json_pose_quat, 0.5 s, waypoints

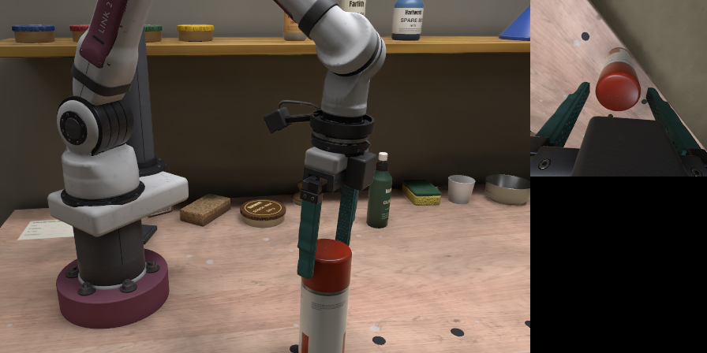R 339 73 163, -7 0 -100, 0 -100 0, 80. Camera 589 -391 448, -56 76 -34, 80 60 1
{"arm": {"position": [0.339, 0.073, 0.163], "rotation": [0.000, 0.999, 0.002, -0.035], "gripper": 0.080}}

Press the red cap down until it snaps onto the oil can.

{"arm": {"position": [0.338, 0.073, 0.188], "rotation": [0.000, 0.999, 0.001, -0.036], "gripper": 0.041}}
